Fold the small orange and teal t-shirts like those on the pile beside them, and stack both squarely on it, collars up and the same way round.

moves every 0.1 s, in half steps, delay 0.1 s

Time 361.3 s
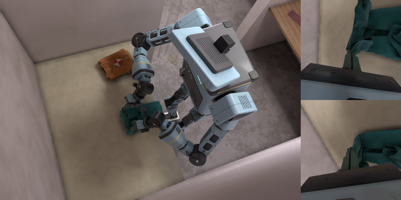C568 R502887388447578467574562526002e524846483 L514887356438578493575561526002e609864317

R473500489 L472498488 B485499500
R472500488 L470500487 B484499500
R473498486 L473500486 B484499500
R470498487 L473500486 B484498500
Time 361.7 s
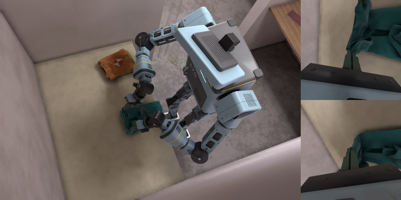C568 R503887388447578467574562527002e530844483 L514887356438578493575561526002e611863320

R469500486 L470500487 B484498500
R470500487 L469500486 B484499500
R470500487 L469498486 B483499500
R470500484 L470498484 B483498500
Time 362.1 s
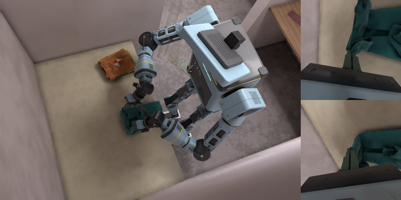C568 R502888388447578467574562527002e535843483 L514887356438578493575561526002e614861323

R470498487 L471498485 B483498500
R469498489 L470500487 B483499500
R467500487 L469500486 B483499500
R470500484 L470500484 B483498500
